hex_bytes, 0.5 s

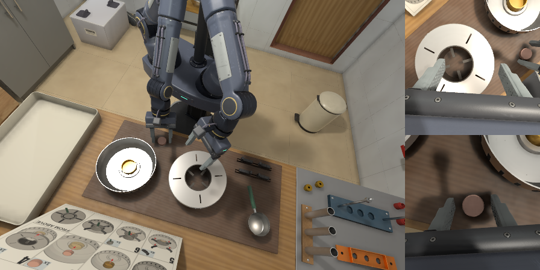R -73 722 368, 2 91 -41, -100 0 -6, 56. L 56 566 244, -36 91 -21, -50 0 87, 84. Base. Camera 759, 12 87 48, 99 -13 0

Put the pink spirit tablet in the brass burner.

8017FA80580B7FE806D738008008008008008003B6800800800
